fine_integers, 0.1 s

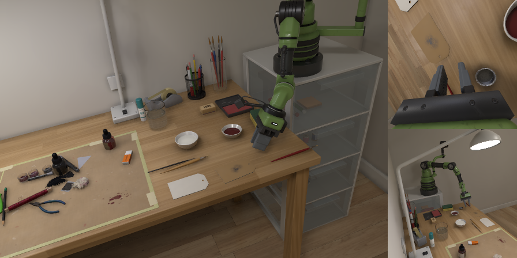R 409 -28 48, 36 -32 -88, -88 -44 -19, 25. Camera 1116 193 606, -71 -44 -55, -45 88 -13
40877,-2756,4799,24930,-16159,7493,2539

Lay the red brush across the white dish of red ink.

37042,3926,5104,25573,-13802,6907,2539
